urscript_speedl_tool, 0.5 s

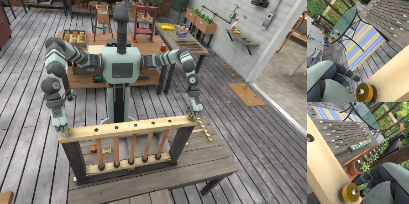R -300 650 453, 0 100 0, 43 0 -90, 38, tips 13 5 104, 12 74 105, 5 37 62, -8 34 55. L 310 650 616, -1 100 -1, -42 0 91, 37, tips 13 -6 105, 13 -74 105, 5 -36 62, -8 -34 55. Base. Camera 1814, 10 68 73, 99 -15 0

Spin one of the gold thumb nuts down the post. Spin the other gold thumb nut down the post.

speedl(in_tool([0.002, -0.008, 0.000, 0.00, -0.01, 0.00]), a=5) # right
rq_move(135) # right
set_thumb([0.000, 0.000, 0.000]) # right
set_index([0.000, 0.000, 0.000]) # right
set_middle([0.000, 0.000, 0.000]) # right
set_ring([0.000, 0.000, 0.000]) # right
speedl(in_tool([-0.002, 0.011, 0.000, -0.01, -0.01, 0.00]), a=5) # left
rq_move(138) # left
set_thumb([0.000, 0.000, 0.000]) # left
set_index([0.000, 0.000, 0.000]) # left
set_middle([0.000, 0.000, 0.000]) # left
set_ring([0.000, 0.000, 0.000]) # left
set_base([0.000, 0.000, 0.000])
